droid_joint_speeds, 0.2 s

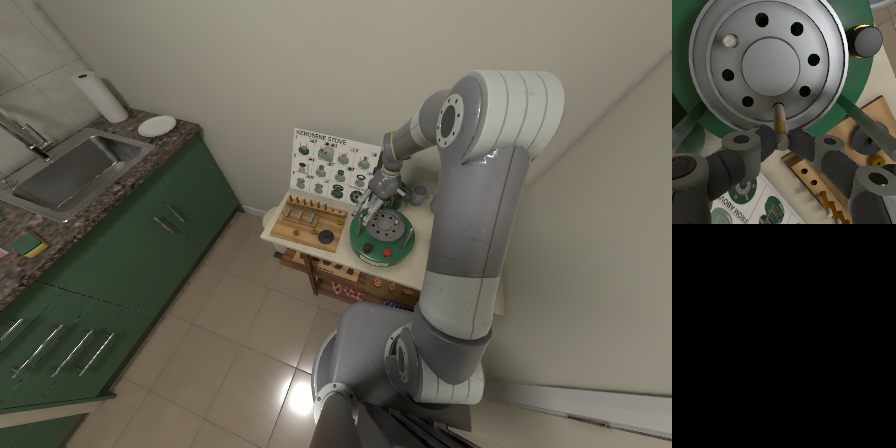R joints -12 32 2 106 -11 52 -142, 561 133 1008, -6 4 -100, -75 65 7, 6, tips 0 -17 175, 30 95 176, 0 12 178, -30 95 176. Torso joints 854. Base. Camera 8 173 1709, 53 12 -84, 23 -97 0

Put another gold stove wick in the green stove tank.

[0.01, 0.08, 0.01, 0.02, 0.03, -0.12, 0.03, 1.00, 0.000, 0.000, 0.000, 0.000, 0.000, 0.000, 0.000, 0.000, 0.000, 0.000, 0.000, 0.000, 0.000, 0.000, 0.000, 0.00]
